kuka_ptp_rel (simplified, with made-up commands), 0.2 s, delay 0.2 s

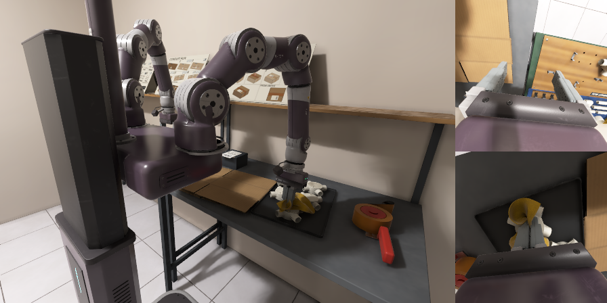R joints 19 44 30 97 -9 17 -10, 363 -300 56, -14 0 -99, 0 100 0, 7. L joints 31 22 26 108 0 24 -31, 355 366 187, 0 0 -100, 0 100 0, 94. Torso joints 792. Base. Camera -288 -558 456, 74 61 -30, 64 -77 2

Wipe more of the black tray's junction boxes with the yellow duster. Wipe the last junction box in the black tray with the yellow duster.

R: PTP_REL {A1 1.47, A2 0.72, A3 -0.70, A4 -1.08, A5 -0.10, A6 1.02, A7 -1.41}
R: GRIP(5.9)
L: PTP_REL {A1 0.00, A2 0.06, A3 -0.01, A4 -0.07, A5 0.00, A6 0.03, A7 0.00}
